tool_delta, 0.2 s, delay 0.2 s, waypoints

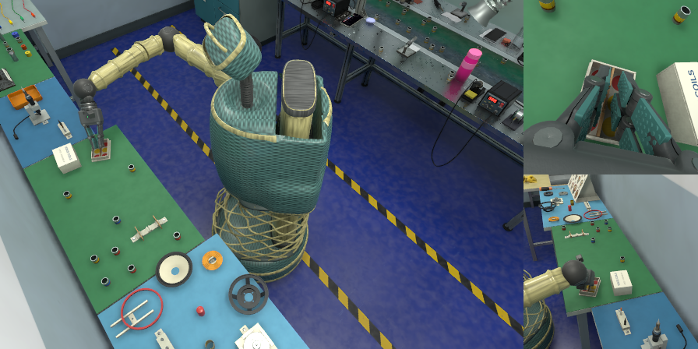R -694 1139 979, 15 73 -67, -98 0 -22, 13. Camera 1987, 1 81 59, 100 -1 0

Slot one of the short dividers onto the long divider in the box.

R560478497500500500515
